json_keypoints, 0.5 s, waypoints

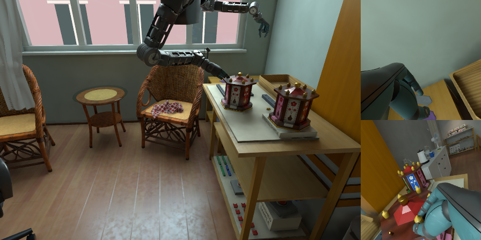R 283 -30 978, 72 42 -55, 49 -87 -2, 6, tips 15 33 124, 15 62 125, 7 45 64, -10 42 58. L 500 596 1147, 0 0 -100, -87 -50 0, 14, tips 15 -26 124, 15 -68 126, 6 -44 74, -10 -40 66. Base. Camera 353 -1399 1375, -23 85 -47, 97 26 0
{"right": {"points": [197.0, -80.6, 1044.8, 276.8, -18.8, 978.7, 289.4, -41.0, 978.1], "thumb": [15.1, 33.1, 124.2], "index": [15.4, 62.5, 125.2], "middle": [6.6, 44.8, 64.5], "ring": [-9.9, 42.2, 57.5]}, "left": {"points": [500.1, 595.6, 1267.4, 484.9, 587.4, 1147.4, 514.6, 604.6, 1147.4], "thumb": [15.0, -26.3, 124.3], "index": [15.4, -67.5, 125.6], "middle": [6.3, -43.9, 74.2], "ring": [-9.9, -39.9, 65.8]}, "base": [0.0, 0.0, 0.000]}

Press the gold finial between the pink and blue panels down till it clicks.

{"right": {"points": [191.2, -84.5, 1053.9, 268.9, -19.0, 987.8, 285.7, -48.5, 987.0], "thumb": [15.2, 27.4, 124.3], "index": [15.4, 66.5, 125.2], "middle": [6.6, 45.9, 67.5], "ring": [-9.9, 41.2, 61.5]}, "left": {"points": [500.1, 595.6, 1267.4, 485.1, 587.5, 1147.4, 514.4, 604.4, 1147.4], "thumb": [15.0, -25.8, 124.3], "index": [15.3, -67.2, 125.6], "middle": [6.1, -43.6, 73.7], "ring": [-9.9, -39.9, 65.9]}, "base": [-0.1, 0.0, 0.000]}
